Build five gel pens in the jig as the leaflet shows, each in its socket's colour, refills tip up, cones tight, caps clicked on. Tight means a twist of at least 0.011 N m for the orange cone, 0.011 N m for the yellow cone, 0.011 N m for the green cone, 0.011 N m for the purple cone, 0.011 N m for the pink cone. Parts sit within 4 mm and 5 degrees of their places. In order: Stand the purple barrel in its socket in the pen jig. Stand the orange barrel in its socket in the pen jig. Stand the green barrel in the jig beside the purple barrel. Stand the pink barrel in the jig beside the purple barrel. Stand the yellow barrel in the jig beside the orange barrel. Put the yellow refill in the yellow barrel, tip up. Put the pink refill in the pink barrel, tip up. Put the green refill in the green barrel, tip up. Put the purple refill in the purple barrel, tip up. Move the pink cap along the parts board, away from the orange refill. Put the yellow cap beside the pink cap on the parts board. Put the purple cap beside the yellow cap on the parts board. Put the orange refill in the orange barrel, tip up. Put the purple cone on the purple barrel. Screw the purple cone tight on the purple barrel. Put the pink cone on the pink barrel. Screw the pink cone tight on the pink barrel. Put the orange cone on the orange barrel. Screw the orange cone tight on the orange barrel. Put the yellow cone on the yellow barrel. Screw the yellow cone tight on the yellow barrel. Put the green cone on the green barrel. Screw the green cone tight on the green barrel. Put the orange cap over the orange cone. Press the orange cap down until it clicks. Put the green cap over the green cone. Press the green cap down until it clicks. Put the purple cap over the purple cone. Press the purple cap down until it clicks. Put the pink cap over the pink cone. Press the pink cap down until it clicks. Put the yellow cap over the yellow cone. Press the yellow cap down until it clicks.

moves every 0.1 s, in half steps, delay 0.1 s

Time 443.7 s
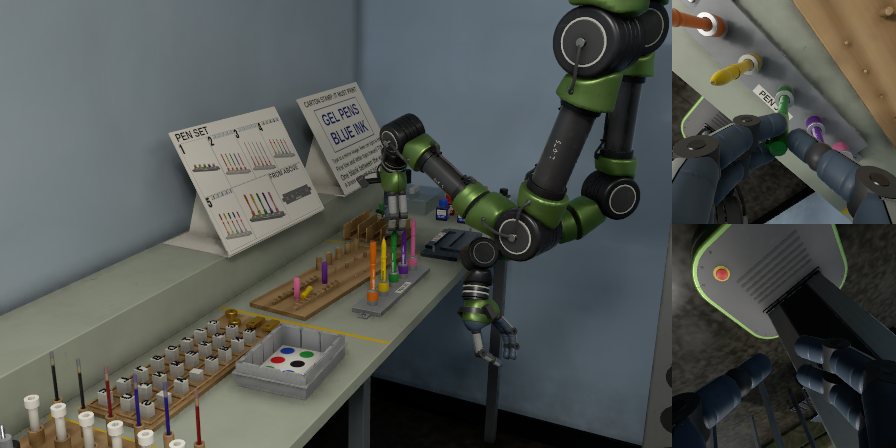C517 R596707642547587484577468556017t500482645i512516647m488516647e661624683 L534640671502600496477504597003t500511645i512493646m488488646e595620603

L501500499501500501500t500503500i500497500m500497500
L504518496504498502500t500505500i500495500m500496500
L507542493508498503500t500508500i500489500m500492500
L507568493t500508500i500490500m500494500
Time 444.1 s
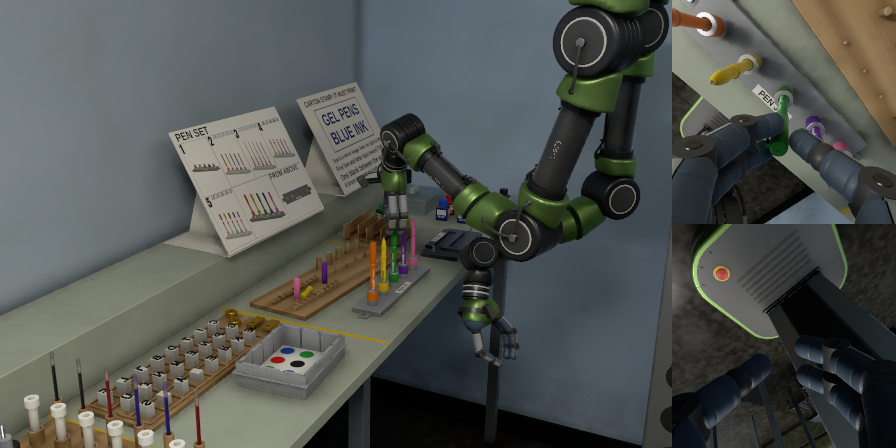C517 R595707642547587484577468556017t500482645i512516647m488516647e661624683 L535640671501600497477503597008t500513645i512491646m488485647e595620602

L504584496m500497500
L503588497
L501584499501500501500i500498500
L501566499
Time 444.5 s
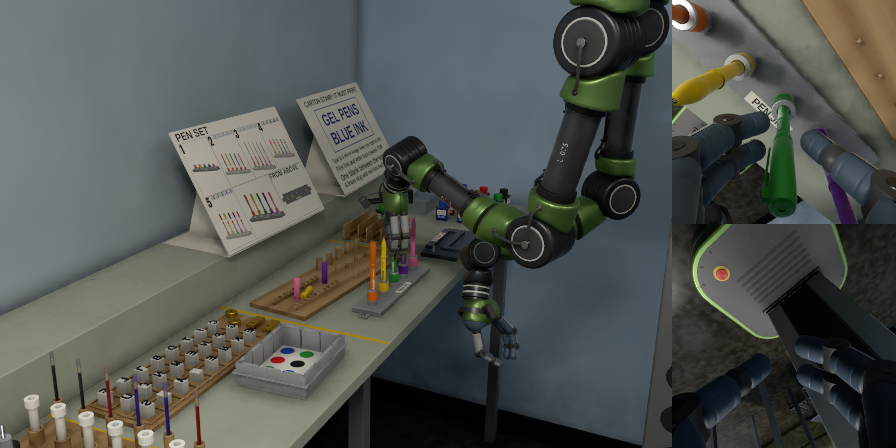C517 R596707642547587484577468556017t500482645i512516647m488516647e661624683 L535651671501600500476500597023t500521645i512482646m488480647e600621597

L501550499
L503536500
L503530500
L503530497
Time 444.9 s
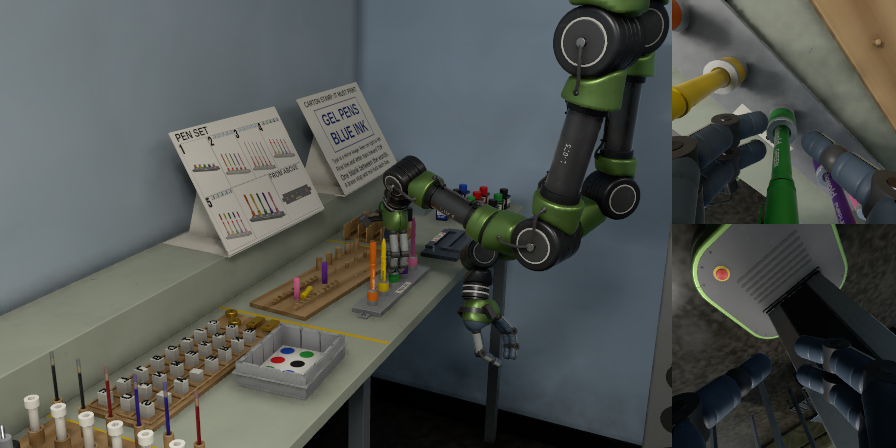C517 R596707642547587484577469556017t500482645i512516647m488516647e661623683 L535662671500600501476499597024t500521645i512480646m488480647e601622596

hold
L503526494
hold
hold
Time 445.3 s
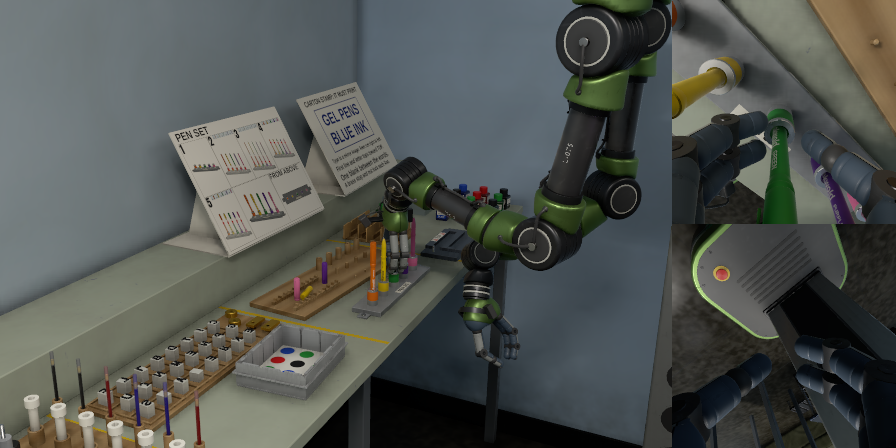C517 R596707642547587484577469556017t500482645i512516647m488516647e661623683 L535662671499600502476498597024t500521645i512480646m488480647e601622596

hold
hold
L504500496
L504472496
L503434497
